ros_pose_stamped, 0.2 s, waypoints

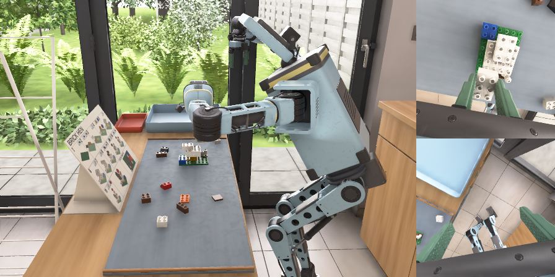R 459 -320 1110, 0 0 -100, -38 -93 0, 110. L 448 230 890, -1 0 -100, 41 -91 0, 31. Base. Camera -136 1547 1446, 36 -86 -36, -92 -38 0
right_pose: {position: {x: 0.4588, y: -0.3203, z: 1.1104}, orientation: {x: 0.981, y: -0.192, z: -0.002, w: 0.000}}
right_gripper: {position: 0.1100}
left_pose: {position: {x: 0.4480, y: 0.2303, z: 0.8896}, orientation: {x: 0.977, y: 0.211, z: -0.005, w: 0.000}}
left_gripper: {position: 0.0305}
base: {forward: 0.0000, left: 0.0000, turn_left: 0.000}

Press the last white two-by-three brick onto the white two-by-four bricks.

right_pose: {position: {x: 0.4586, y: -0.3196, z: 1.1104}, orientation: {x: 0.982, y: -0.188, z: -0.001, w: -0.003}}
left_pose: {position: {x: 0.4605, y: 0.2074, z: 0.8641}, orientation: {x: 0.977, y: 0.214, z: -0.003, w: 0.002}}
left_gripper: {position: 0.0215}
base: {forward: -0.0001, left: 0.0004, turn_left: 0.000}
